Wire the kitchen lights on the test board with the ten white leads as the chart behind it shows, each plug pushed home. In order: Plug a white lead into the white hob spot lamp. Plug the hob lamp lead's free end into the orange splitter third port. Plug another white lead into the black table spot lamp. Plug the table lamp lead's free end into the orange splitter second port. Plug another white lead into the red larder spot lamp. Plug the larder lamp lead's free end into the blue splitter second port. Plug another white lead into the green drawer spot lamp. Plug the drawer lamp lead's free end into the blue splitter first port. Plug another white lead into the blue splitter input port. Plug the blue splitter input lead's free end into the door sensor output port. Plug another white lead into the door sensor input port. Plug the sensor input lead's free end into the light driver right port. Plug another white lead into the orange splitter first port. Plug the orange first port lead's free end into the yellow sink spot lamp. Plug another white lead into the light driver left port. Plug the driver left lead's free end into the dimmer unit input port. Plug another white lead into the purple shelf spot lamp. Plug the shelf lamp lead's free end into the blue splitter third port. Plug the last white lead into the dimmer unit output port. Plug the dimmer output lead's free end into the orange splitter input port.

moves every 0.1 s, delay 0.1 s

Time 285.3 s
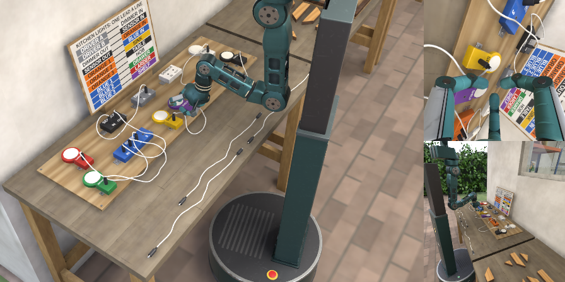C546 R466813604433570526444430545025t500479637i518510637m482511636e555778577

R505500515501505499500 B500500523
R505500515500505500500 B500500523
R505500515500505500500 B500500523
R505500515500505500500 B500500523
R505500515500504500500 B500500522
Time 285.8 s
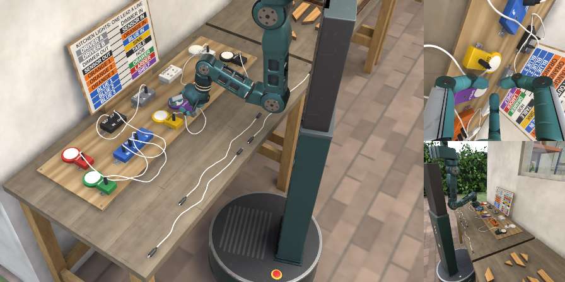C546 R466813603434570526444430545025t500479637i518510637m482511636e554778575

R505500514500504500500 B500500521
R505500514500505500500 B500500521
R504500514500505500500 B500500521
R504500513500504500500 B500500521
R504500513500504500500 B500500520
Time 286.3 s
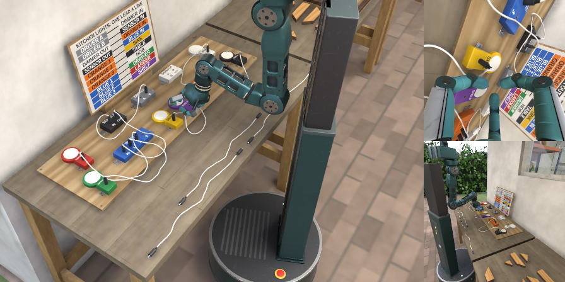C546 R466813604433570526444430545025t500479637i518510637m482511636e554778573

R504500513501504500500 B500500520
R504500513501504500500 B500500519
R505500512500504500500 B500500519
R504500512500504500500 B500500518
R504500512500504500500 B500500518
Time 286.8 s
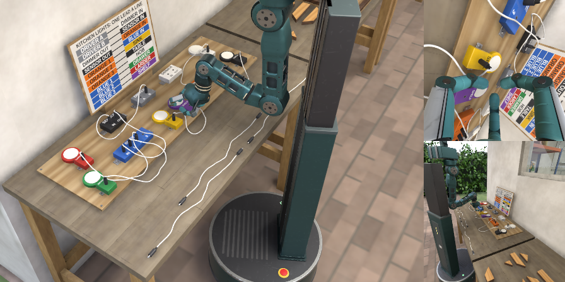C546 R466813603433570526444430545025t500479637i518510637m482511636e553778571

R504500512500504500500 B500500517
R504500511500503500500 B500500516
R503500511500503500500 B500500515
R503500511500503500500 B500500515
R503500510500503500500 B500500515
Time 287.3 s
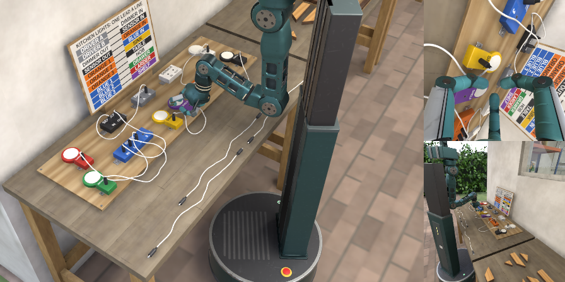C546 R466813604433570526444430545025t500479637i518510637m482511636e552779570

R503500509500503500500 B500500514
R503499509500503500500 B500500513
R503499509500503500500 B500500513
R502500508501503500500 B500500512
R502500508501503500500 B500500511
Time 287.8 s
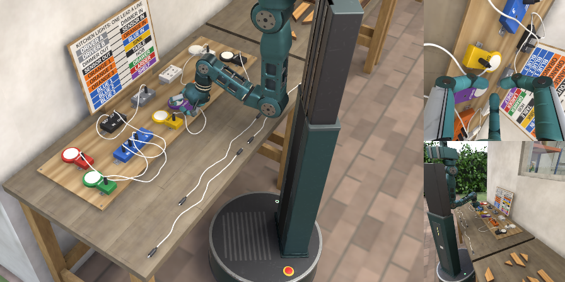C546 R466813604433570526445430545025t500479637i518510637m482511636e552779569

R503500508500503500500 B500500510
R503500508 B500500510
R502500507500502500500 B500500509
R502500506500502500500 B500500508
R502500506500502500500 B500500507
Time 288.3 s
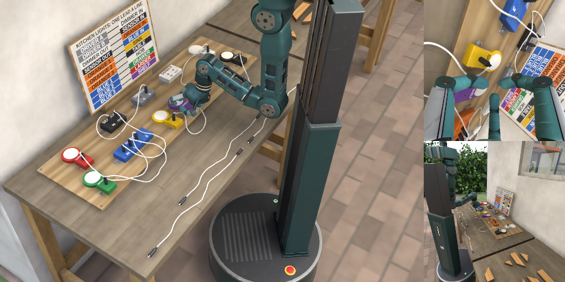C546 R467813605434570527445430545025t500479637i518510637m482511636e552779568

R501500505 B500500507
R501500505500502500500 B500500506
R501500504 B500500506
R501500504 B500500505
R502500504500501500500 B500500504
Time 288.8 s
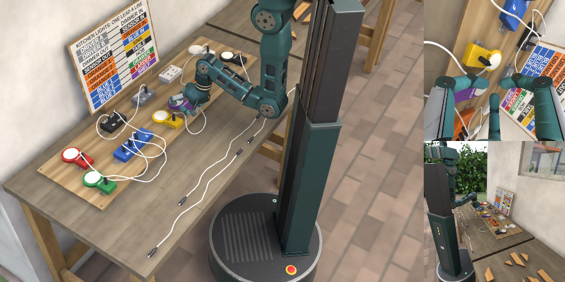C546 R467813605434570527445430545025t500479637i518510637m482511636e551779568

R502500503 B500500503
R501500502500501500500
R500500502
R500500502 B500500500
hold
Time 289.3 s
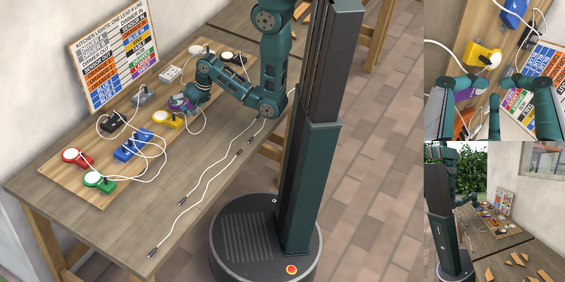C546 R467813606434570528445430546025t500479637i518510637m482511636e551779567

R501500501500501500500
hold
hold
hold
R509500501502494502500
R519500501505486503500
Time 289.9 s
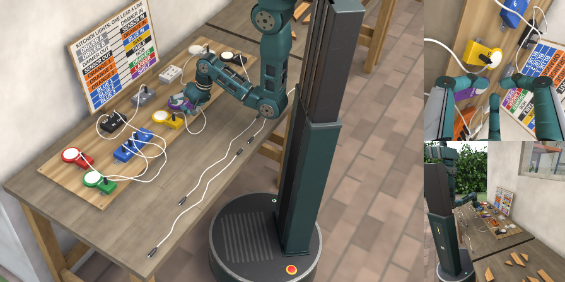C546 R467813606433569528446429545025t500479637i518510637m482511636e553778566

R530500501510479502500
R538499501515473500500
R541499501517468492500
R541499501518466484500
R539499502516465480500m501500500
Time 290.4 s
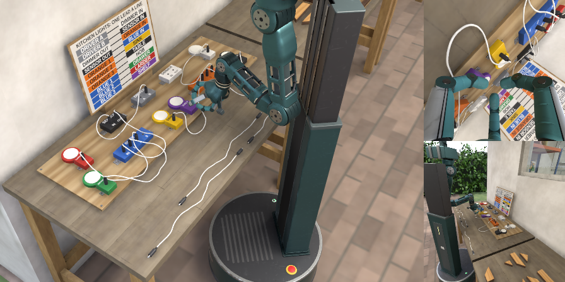C546 R484812606427567511433426505025t500479637i518510637m482511636e560776556

R540499503515465477500
R541499503514465475500
R543499501513465475500
R546499501510463475500
R549502501507463475500
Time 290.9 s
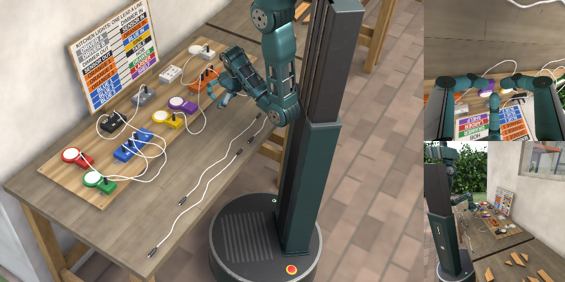C546 R507813607459591494428464441024t500480637i518510637m482510636e560776554

R551509501506463478500
R550516501505463483500
R540520500507467490500
R527522499509473496500
R515517499508481499500
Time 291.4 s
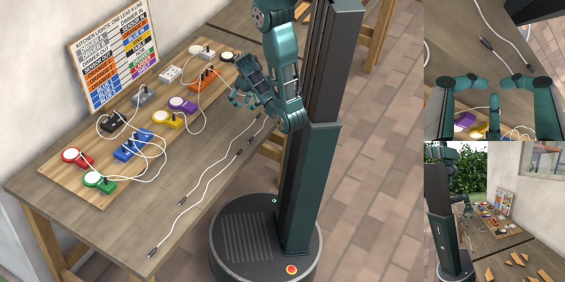C546 R534819608499600492475492403024t500480637i518510637m482510636e563770538

R507511499505489501500
R502505500502495501500
hold
R500500501
hold
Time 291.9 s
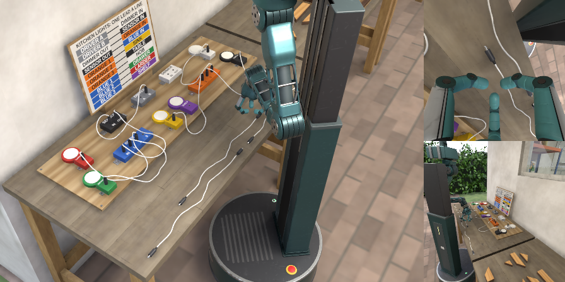C546 R538824607500600500495500400024t500480637i518510637m482510636e558765527

hold
R503509501
R506520502
R507526502
R506527502501501500500
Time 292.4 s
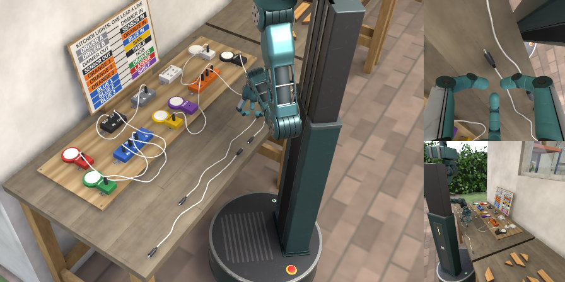C546 R540829608500600499495499400024t500480637i518510637m482510636e553766527

R504521501
R501513500
R500506500
hold
hold
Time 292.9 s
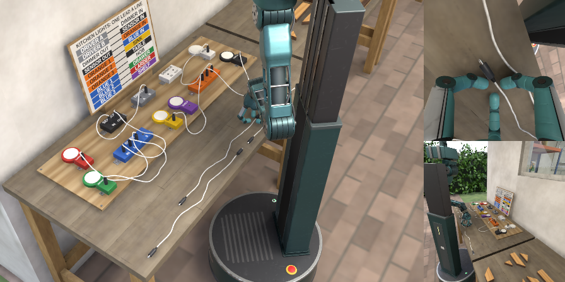C546 R542838609500600500494500400024t500480637i518510637m482510636e551766527

hold
R500500499t500505500i495497500m504498500
R500501499
R500501500t500505500m504498500
Rt500504500i495497500m504497500
Rt500504500i495497500m504498500
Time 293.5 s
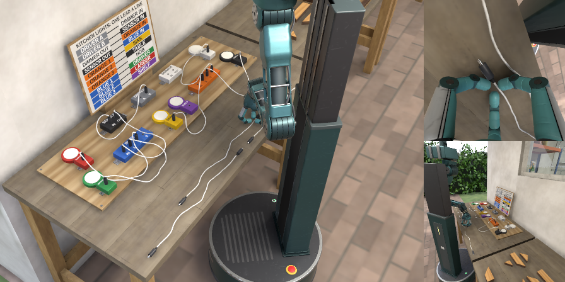C546 R542838608500600500494500400015t500484637i513508637m486508636e551766527

Rt500504500i495497500m504497500
Rt500504500i495497500m504497500
Rt500505500i495497499m505497500
Rt500505500i495497499m505497499
Rt500506499i494497498m506497498
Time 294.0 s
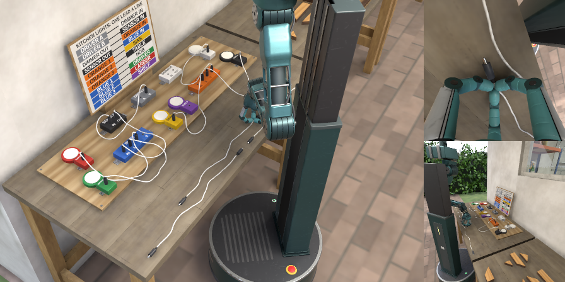C546 R542838608500600500494500400004t500490637i508505638m490506638e551766527

Rt500506496i492496494m508496494
R500501500t500516487i480488480m520488481
R500498500t500523478i471483465m529483466
R500492500t500525475i470482460m530483461
R499486500t500520481i473484468m527484469
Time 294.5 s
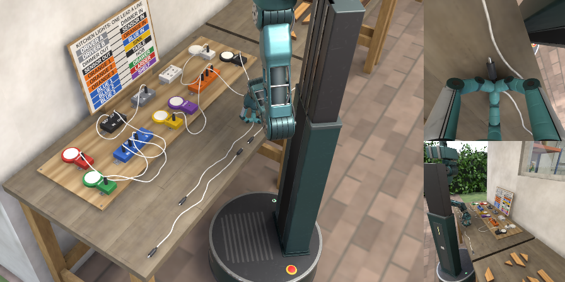C546 R542837609500600500494500400000t500494636i506503637m493504637e551766527

R497482500t500517485i476486474m524486475
R496482501t500514489i480488480m520488481
R495484501t500511492i484491485m516491486
R497491501m517490485
R499497501i483490484
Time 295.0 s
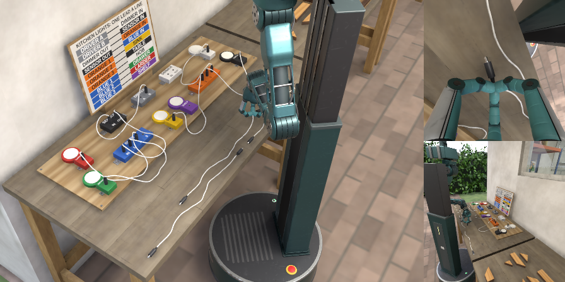C546 R540829609500600501494501400000t500494636i506503637m493504637e555766527

hold
hold
R489495505499500501500t500512491
R476490511498501502500
R463485519496502504500
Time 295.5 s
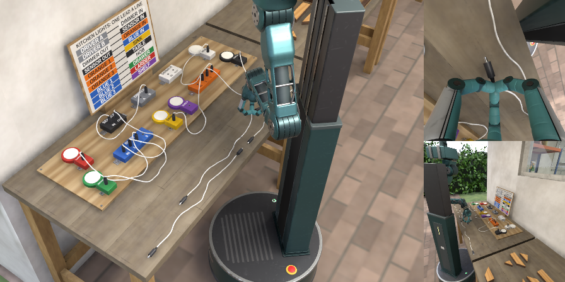C546 R538827609499600500494500400000t500494636i506503637m492504638e557767529

R453481523495502505500
R448479525495502505500t500513490i481489482m519489482
R448479524495502505500t500512491i483490484m517490484
R448479523494503505500
R448480522494503505500
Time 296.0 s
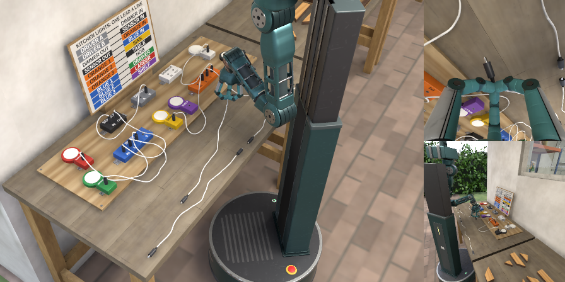C546 R513817621491599492490492401000t500494636i506503637m492504638e554777557

R447482519495502505500
R445484514496502505500
R442488507496503506500
R441492501495503506500
R441494496495502506500t500513490i481489482m519489482
